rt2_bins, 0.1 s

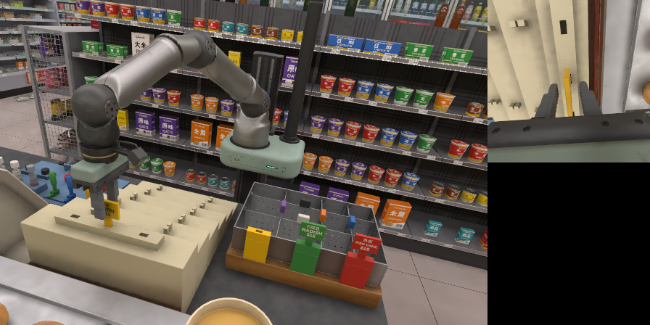R 697 -166 157, 0 0 -100, 100 1 0, 32. Base. Camera 1139 206 548, -88 -18 -43, -25 96 11

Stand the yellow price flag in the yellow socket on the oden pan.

0 128 128 128 128 128 128 255 128 128 128
